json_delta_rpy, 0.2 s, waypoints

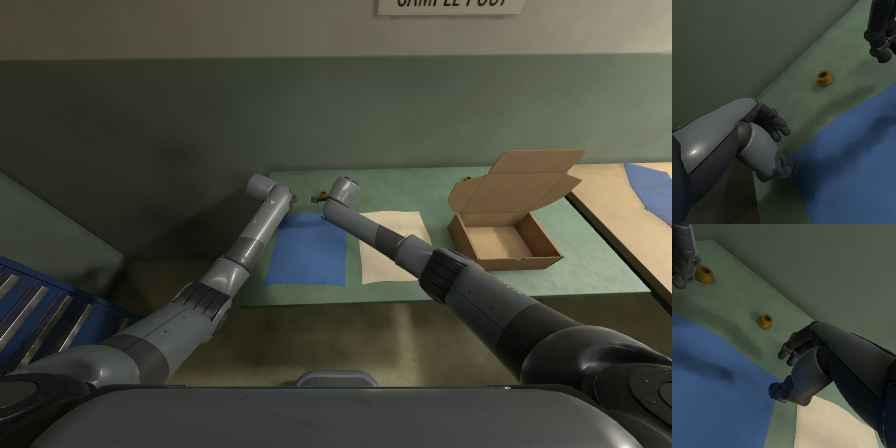R 699 -9 52, 1 1 -100, 100 -3 1, 39, tips 17 19 123, 26 75 125, 6 75 125, -15 75 121. L 704 192 53, 1 0 -100, -100 4 -1, 40, tips 17 -19 123, 26 -75 125, 6 -75 124, -15 -76 121. Base. Head 0 52. Camera 125 0 691, 61 0 -79, 0 -100 0

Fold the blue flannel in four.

{"right": {"position": {"x": -1.8, "y": -0.8, "z": -17.2}, "rotation": {"roll": 0.5, "pitch": 0.0, "yaw": 0.0}, "thumb": {"thumb_x": 0.1, "thumb_y": 0.2, "thumb_z": 0.3}, "index": {"index_x": -0.1, "index_y": 0.1, "index_z": 0.0}, "middle": {"middle_x": 0.0, "middle_y": -0.1, "middle_z": 0.0}, "ring": {"ring_x": -0.4, "ring_y": 0.3, "ring_z": 0.0}}, "left": {"position": {"x": -2.8, "y": 2.1, "z": -16.2}, "rotation": {"roll": 0.0, "pitch": 0.1, "yaw": 0.0}, "thumb": {"thumb_x": 0.1, "thumb_y": -0.3, "thumb_z": 0.2}, "index": {"index_x": 0.0, "index_y": 0.7, "index_z": 0.2}, "middle": {"middle_x": 0.0, "middle_y": -0.2, "middle_z": 0.0}, "ring": {"ring_x": -0.3, "ring_y": 0.2, "ring_z": 0.0}}, "base": {"forward": -0.1, "left": 0.0, "turn_left": 0.0}}
